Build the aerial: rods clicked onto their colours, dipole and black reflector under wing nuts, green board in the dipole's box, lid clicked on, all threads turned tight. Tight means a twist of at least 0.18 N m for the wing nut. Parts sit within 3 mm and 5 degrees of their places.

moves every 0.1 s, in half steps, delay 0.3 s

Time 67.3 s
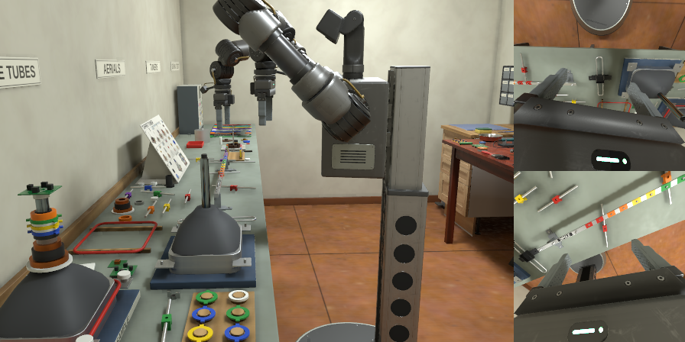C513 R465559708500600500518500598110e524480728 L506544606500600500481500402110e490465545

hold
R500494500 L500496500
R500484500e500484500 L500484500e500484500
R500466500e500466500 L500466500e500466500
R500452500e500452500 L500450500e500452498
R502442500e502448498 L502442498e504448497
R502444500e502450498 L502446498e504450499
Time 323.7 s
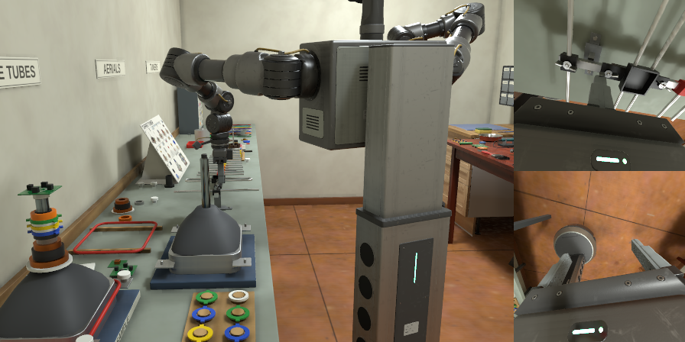C513 R629552684500600500588500547110e685465669 L466604654500600500498500600000e440501609

L486500530
L498500542
L504500543
L514502530
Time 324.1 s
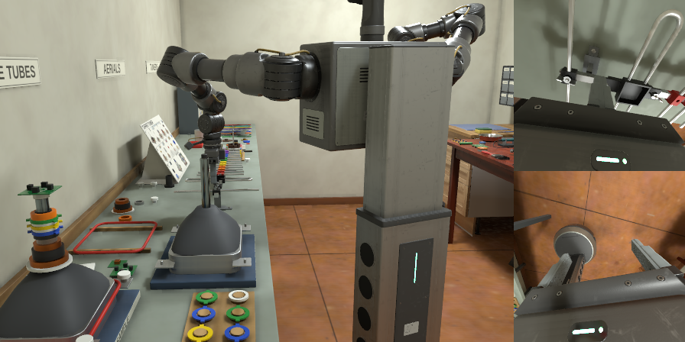C513 R629552684500600500588500547110e685465669 L459604655500600500498500600000e439500608

L528502514
L542500502
L543498494
L530498486
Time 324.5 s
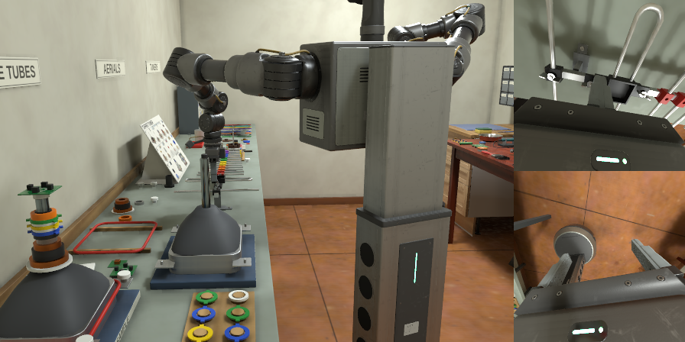C513 R629553685500600500588500547110e685465669 L459604662500600500498500600000e443501613

L514500472
L504502458
L496502457
L486500470
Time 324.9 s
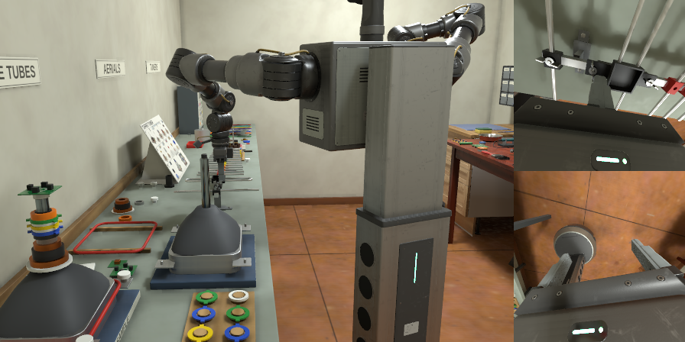C513 R629552684500600500588500547110e685465669 L466604661500600500498500600000e444502614

L470498486
L456500496
L457500504e491494489
L470500512e502496502
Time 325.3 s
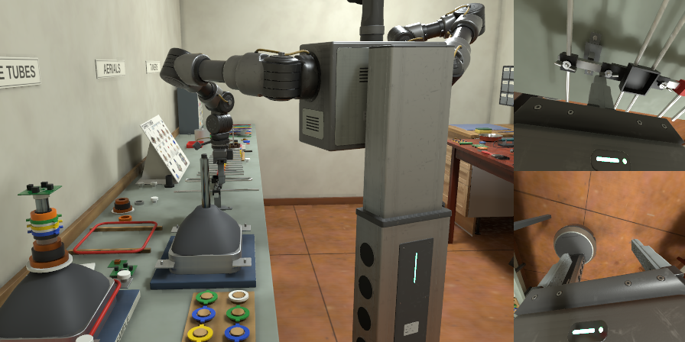C513 R629552684500600500588500547110e685465669 L466604655500600501498499600000e440501610

L488500531e515498520
L496500544
L504500543
L514500528500500500500
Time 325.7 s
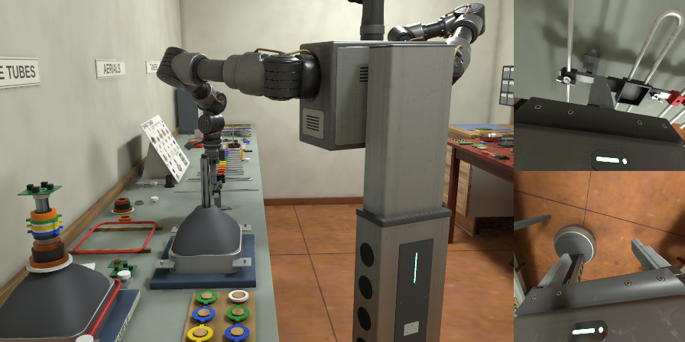C513 R629552684500600500588500547110e685465669 L459604655500600500498500600000e439501608

L531502512
L542500502
L541500493
L530500488
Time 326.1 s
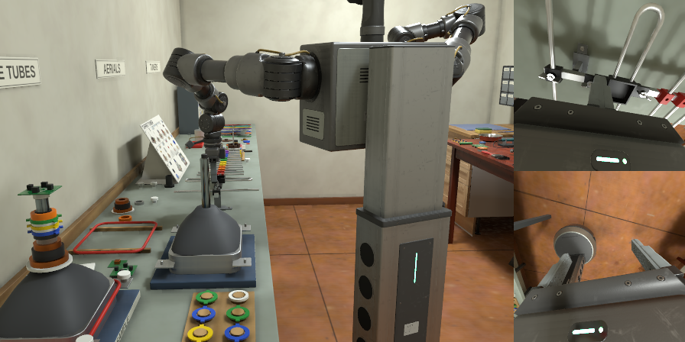C513 R629553685500600500588500547110e685466669 L459605662500600500498500600000e443502613

L514500472
L504500458
L494500457
L486500470
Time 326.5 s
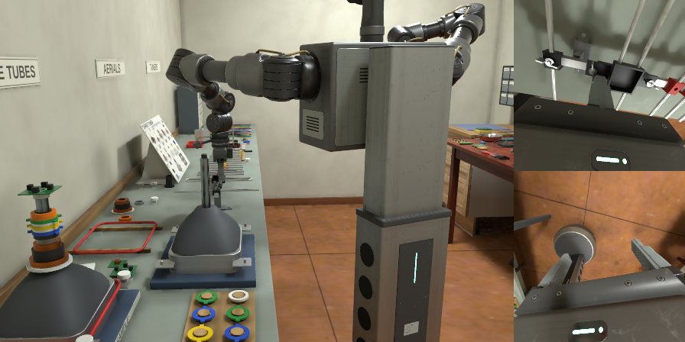C513 R629552684500600500588500547110e685466669 L466605661500600500498500600000e444502614

L470498486
L458500496e486492482
L457500504
L470500514
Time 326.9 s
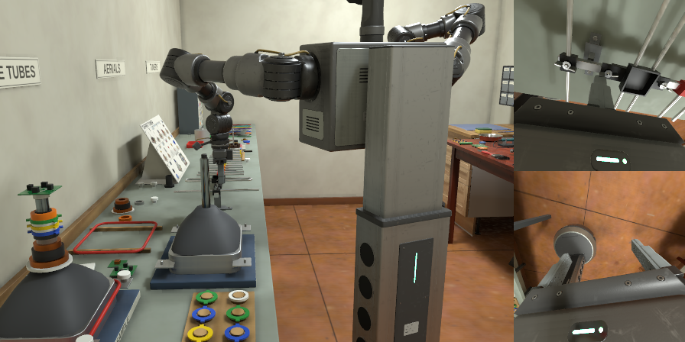C513 R629552684500600500588500547110e685466668 L466605655500600500498500600000e440502610

L486500530
L498500542
L507500541
L514500530
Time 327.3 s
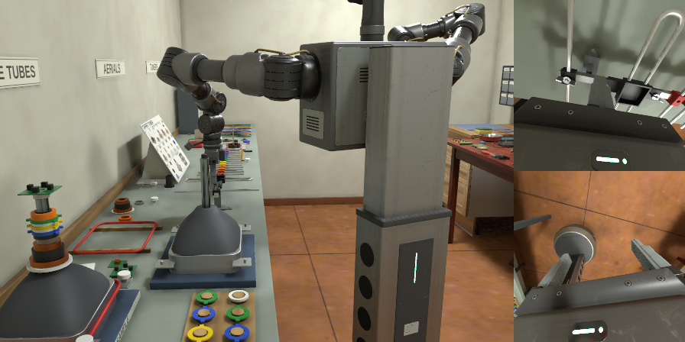C513 R629552684500600500588500547110e685465669 L459605655501600500498500600000e439501608

L528500514
L542498504
L541500493
L530498490
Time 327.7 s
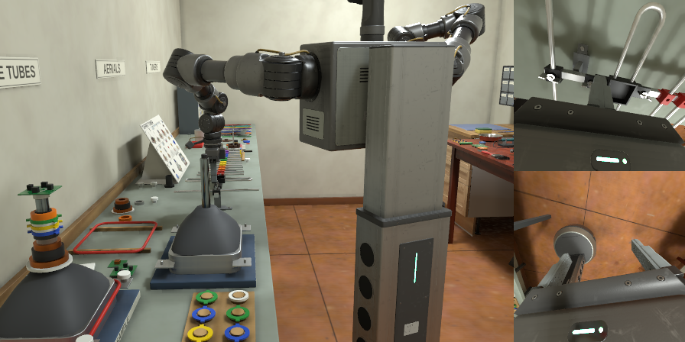C513 R629553685500600500588500547110e685465669 L459605662500600499498501600000e443502613

L513490492
L501484494500500500526
L483486488
L471492478
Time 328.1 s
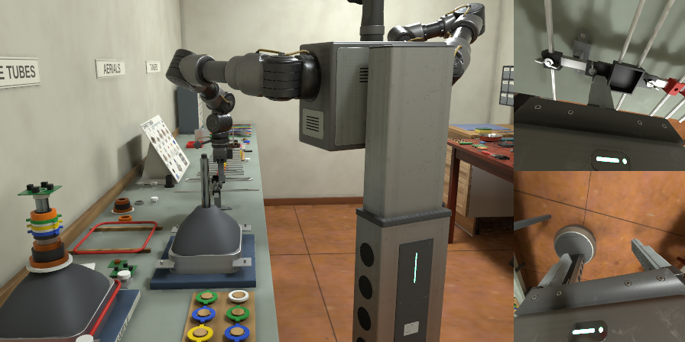C513 R629552684500600500588500547110e685465669 L466605662500600500498500600000e444502614

L476496483
hold
hold
hold
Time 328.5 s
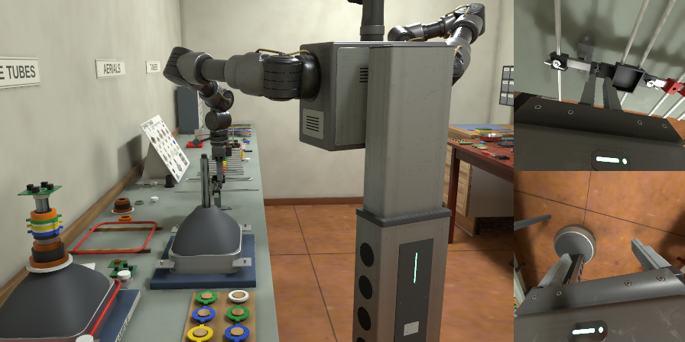C513 R629552684500600500588500547110e685465669 L464602659500600500498500600022e442500612

L500500500
hold
hold
hold
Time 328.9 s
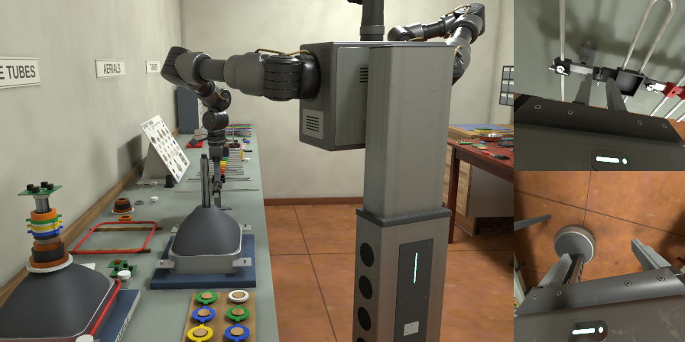C513 R629552684500600500588500547110e685465669 L462602658500600500498500600026e441500611

L500518500e505506507
L500532500500500500474
L500528500
hold
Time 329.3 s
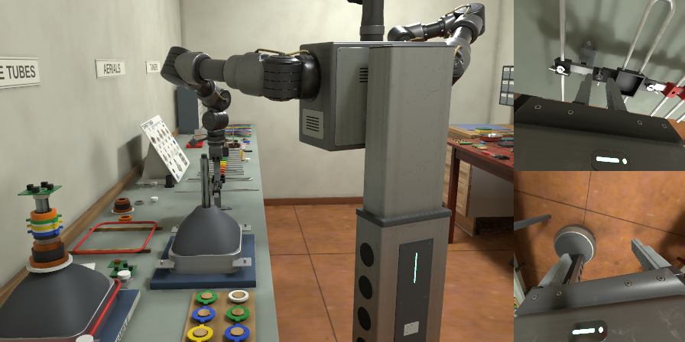C513 R629552684500600500588500547110e685465669 L462602658500600500498500600026e441500610

L500500500
hold
hold
L500498502500506500500
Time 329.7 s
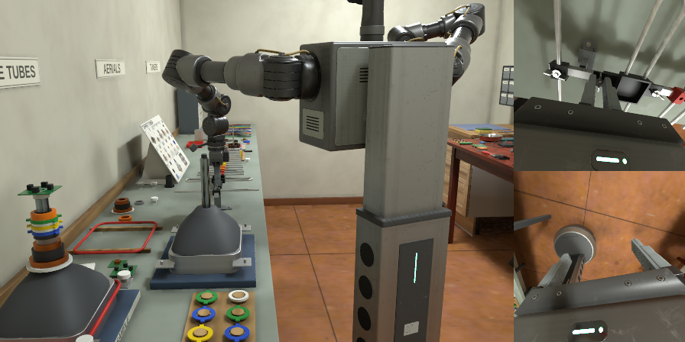C513 R629552684500600500588500547110e685465669 L462607658500600500498500600013e442503612

L500498502500534500500
L500498502500564500500e496500497
L500498502500580500500
L500498502500584500500
L500498502500584500500e496500497
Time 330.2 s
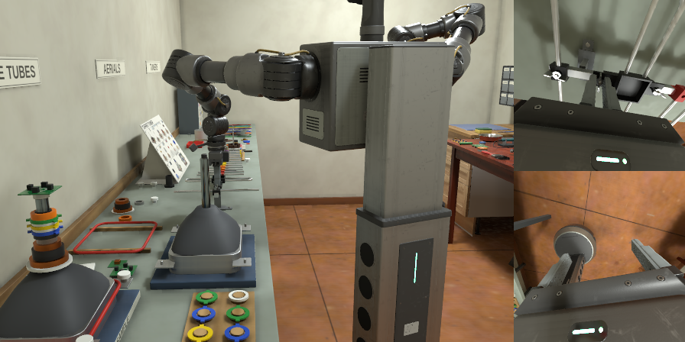C513 R629552684500600500588500547110e685465669 L462607658500600500507500600012e442502612

L500498502500586500500
L500498502500586498500
L500498502500586498500e500498500
L500498502502586500500
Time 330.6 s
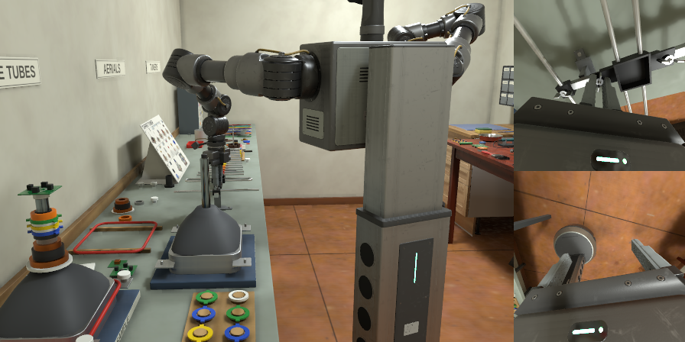C513 R629552684500600500588500547110e685465669 L462607658500600499559501580012e442503612

L500498502502586500500
L500498502502584500500e498502498
L500498502500584500500
L500498502500584500500e500502500
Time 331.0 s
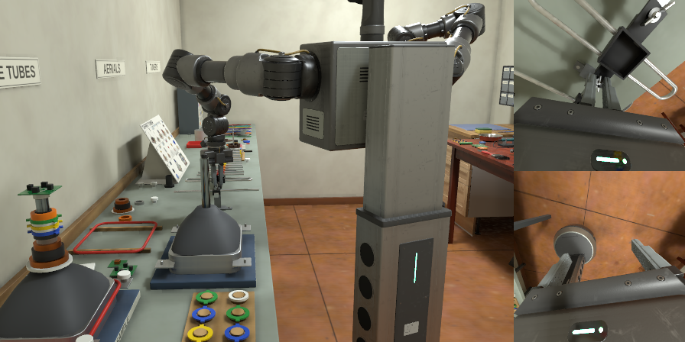C513 R629552684500600500588500547110e685465669 L462607658500600499595500532012e442502612

L500498500500584500500e498504498
L500498500500586500500
L498498500500586500500e500500500
L498498500500586500500
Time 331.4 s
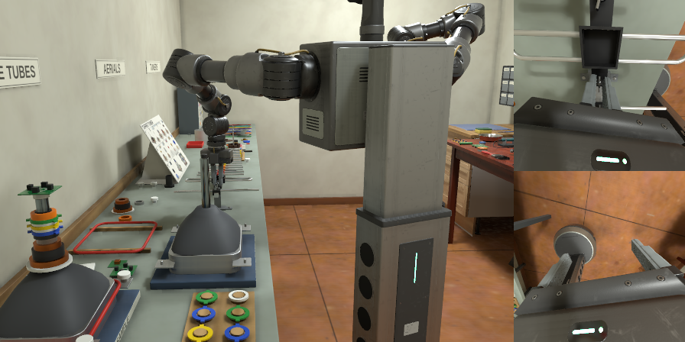C513 R629552684500600500588500547110e685465669 L462607658500600499597500474012e443502612

L498498500500582500500e500496500
R500500500 L500500500500494500500e500500500
hold
hold
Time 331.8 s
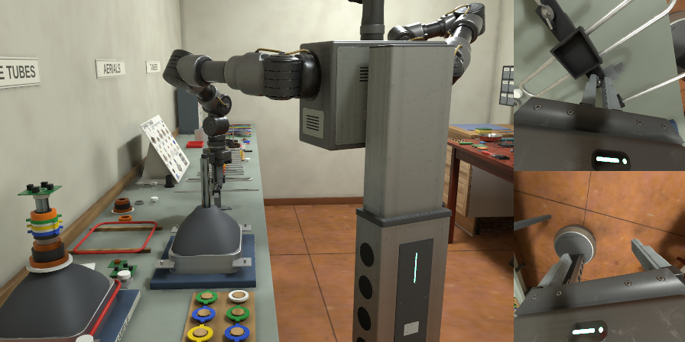C513 R629552684500600500588500547110e685465669 L463607658500600499566499425012e443502612

hold
hold
L500500500500498500514
hold
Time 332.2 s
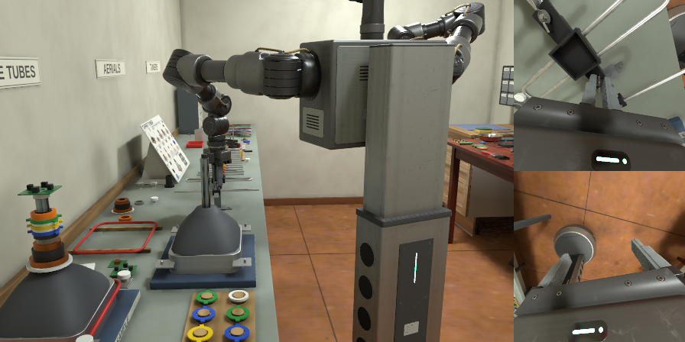C513 R629552684500600500588500547110e685465669 L463607658500600499567499426012e443502612

hold
L500500500500498500500
L500498498
L500480498
L497458496
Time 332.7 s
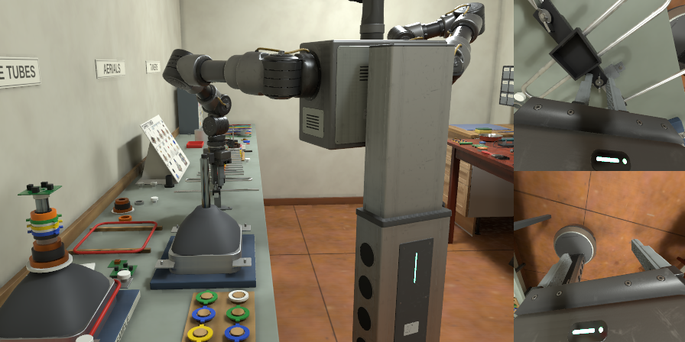C513 R629552684500600500588500547110e685465669 L462607658500600499568500426026e443502612

L484448468500494500500
L471458432500486500497
L458474406500482500500
L453488395500480500500
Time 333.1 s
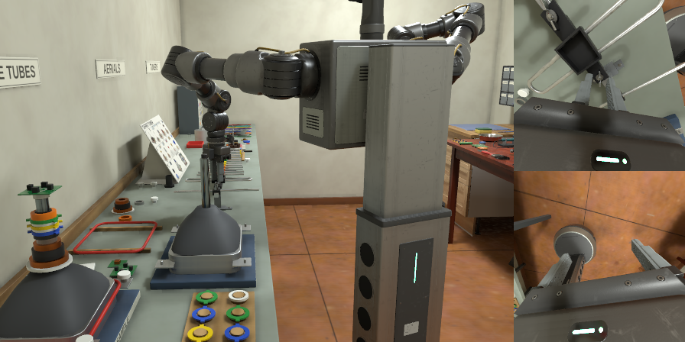C513 R629552685500600500588500547110e685465669 L462602658500600500568500427026e442500611

L453498395498480500500e445512394
L453500397498480500500e452520391
L453500397498482500500e460516390
L453498397500482500500
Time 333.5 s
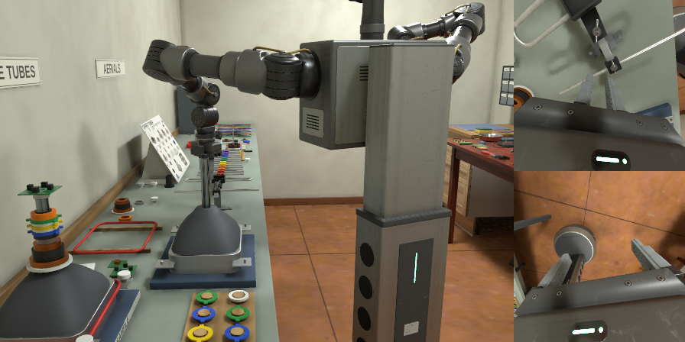C513 R629552684500600500588500547110e685465669 L454597639500600500577500436023e432496595

L453500395500480500500
L453500395500480500500
L455500397500482500500
L453500397500482500500
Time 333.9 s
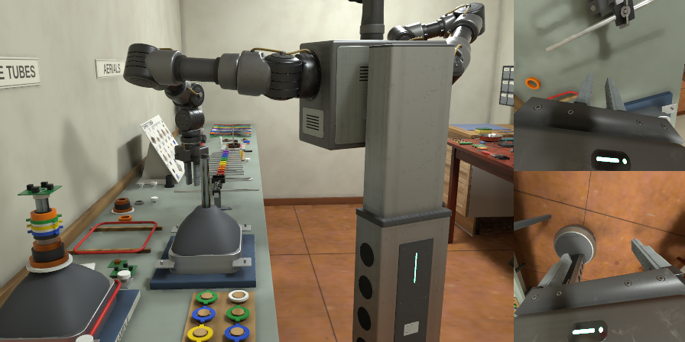C513 R629552684500600500588500547110e685465669 L444597618500600500585500447023e423499572

L453500397498480500500
L453500395498480500500
L455500397500480502500
L455502395500480502500
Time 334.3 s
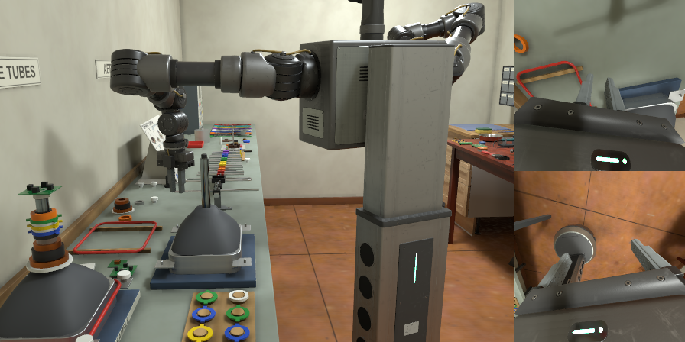C513 R629552684500600500588500547110e685465669 L434597597500600500591500459023e421503546

L455500397500482500500e536530394
L453500395498482500500e539514404
L451500395498480500500e540492414
L451500395498480502500e540478423
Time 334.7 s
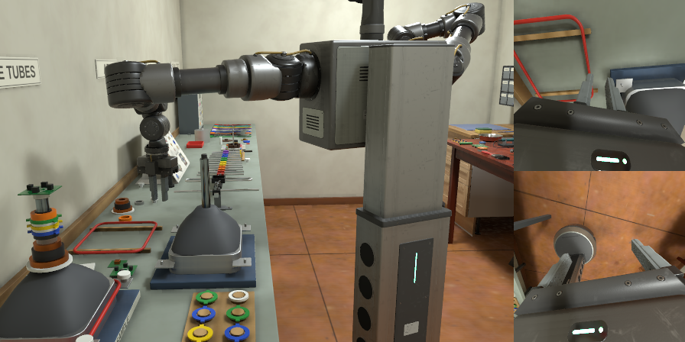C513 R629552684500600500588500547110e685465669 L425597576500600500596500472023e425510521

L453500397500480502500e539468433
Re500496500 L455504397500482502500e535458446
L454520403500482502500e527460463
L458540408500482500500
